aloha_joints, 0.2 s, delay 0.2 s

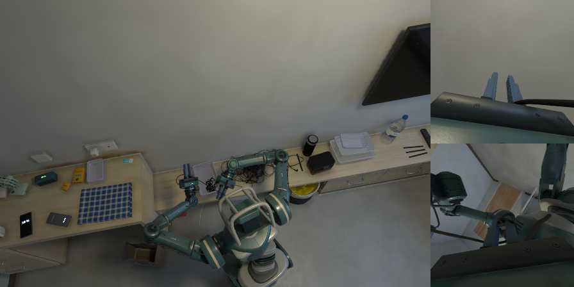R joints 85 43 -80 116 152 -57 66, 285 16 401, -54 78 -31, -45 -58 -68, 14. L joints 110 43 -123 125 -40 -72 82, 526 88 491, 81 -37 46, 3 -75 -66, 20. Torso joints 149. Base. Camera -240 236 1998, 46 -21 -86, -52 -85 -7
[1.926, 0.748, -2.150, 2.178, -0.700, -1.260, 1.437, 0.19, 1.478, 0.745, -1.390, 2.021, 2.655, -1.003, 1.161, 0.13, 0.149, 0.000, 0.000, 0.000]

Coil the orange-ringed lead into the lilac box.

[1.934, 0.751, -2.164, 2.163, -0.722, -1.241, 1.468, 0.27, 1.039, 0.522, -0.772, 2.031, 2.658, -0.945, 1.199, 0.00, 0.152, 0.000, 0.000, 0.000]
